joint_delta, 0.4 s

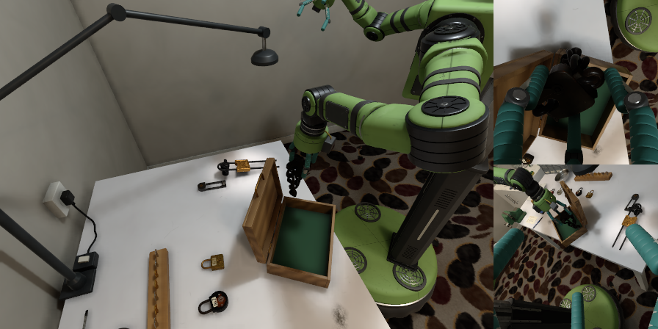R joints 55 35 -21 101 -68 87 -37, 463 -71 482, -4 92 -38, 100 5 2, 102. L joints 76 97 -95 136 -104 67 7, 315 349 199, 14 -8 -99, -54 -84 -1, 63. Torso joints 783. Camera 127 905 740, 42 -60 -68, -86 -51 -8

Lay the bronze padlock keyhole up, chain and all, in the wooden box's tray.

R497501501502500500499501 L530564470505528550235489 T501
